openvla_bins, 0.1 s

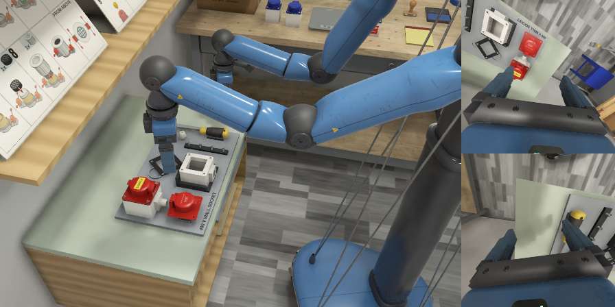R -22 -192 1528, 1 72 69, 10 69 -72, 94. L -147 -2 1049, 1 72 69, 10 69 -72, 94. Base. Camera 1025, -1 -72 -69

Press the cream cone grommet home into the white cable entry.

128 128 128 128 128 128 255 128 128 128 128 128 128 255 128 128 128
